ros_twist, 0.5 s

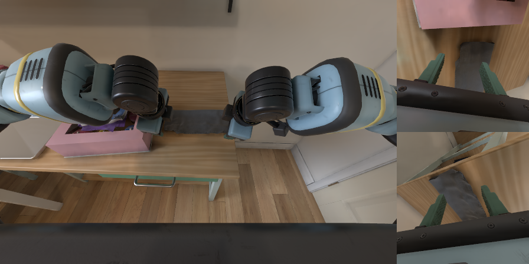R 480 -102 85, 46 6 -89, -87 25 -43, 66. L 488 117 90, 42 6 -90, 90 -16 41, 66. Base. Head 0 52. Camera 201 0 407, 62 0 -79, 0 -100 0

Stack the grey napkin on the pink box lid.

right_twist: {linear: {x: -0.004, y: 0.021, z: 0.034}, angular: {x: 0.31, y: 0.20, z: -0.50}}
right_gripper: {position: 0.066}
left_twist: {linear: {x: 0.036, y: -0.034, z: 0.037}, angular: {x: -0.01, y: 0.34, z: -0.53}}
left_gripper: {position: 0.066}
cmd_vel: {linear: {x: 0.000, y: 0.000}, angular: {z: 0.000}}
head: {pan: 0.00, tilt: 0.00}
